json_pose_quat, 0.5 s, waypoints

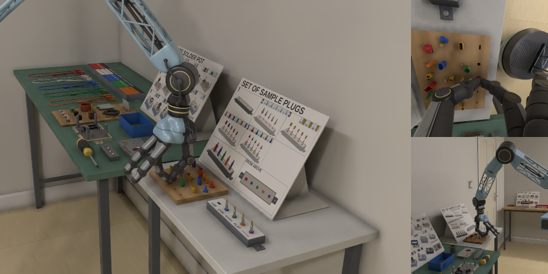R 652 111 46, -12 -3 -99, -97 -21 13, 0, tips 0 -11 174, 30 116 164, 0 9 177, -30 118 163. Camera 367 -1213 676, 26 90 -36, 96 -27 3
{"arm": {"position": [0.652, 0.111, 0.046], "rotation": [0.050, 0.776, -0.628, -0.038], "gripper": 0.000, "thumb": [0.000, -0.011, 0.174], "index": [0.030, 0.116, 0.164], "middle": [0.000, 0.009, 0.177], "ring": [-0.030, 0.118, 0.163]}}

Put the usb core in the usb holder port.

{"arm": {"position": [0.670, 0.084, 0.087], "thumb": [0.000, 0.023, 0.152], "index": [0.030, 0.104, 0.172], "middle": [0.000, -0.043, 0.135], "ring": [-0.030, 0.103, 0.173]}}
